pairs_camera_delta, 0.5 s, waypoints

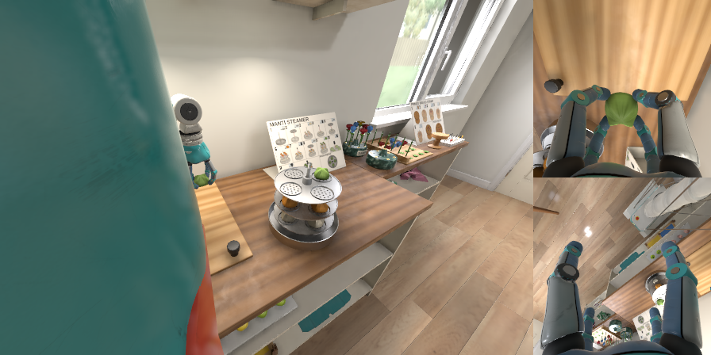R 328 -74 -29, 0 85 53, -50 -46 73, 126, tips 0 -73 123, 72 0 123, 0 72 123, -72 0 123. L -207 8 564, 0 85 53, -97 -13 21, 44, tips 0 28 123, 30 0 123, 0 -29 123, -29 0 123. Base. Head 60 32. Camera 472, 0 -85 -53

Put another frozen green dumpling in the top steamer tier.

R: position x=+0 y=+0 z=+0 | L: position x=+176 y=-76 z=+18 rotation rx=+0.4 ry=-0.4 rz=-0.2 grip=-15 thumb thumb_x=+0 thumb_y=-3 thumb_z=-1 index index_x=-3 index_y=+0 index_z=-1 middle middle_x=+0 middle_y=+3 middle_z=-1 ring ring_x=+2 ring_y=+0 ring_z=+0 | base forward=+0 left=+0 turn_left=+0.0 | head pan=-0.1 tilt=+0.0
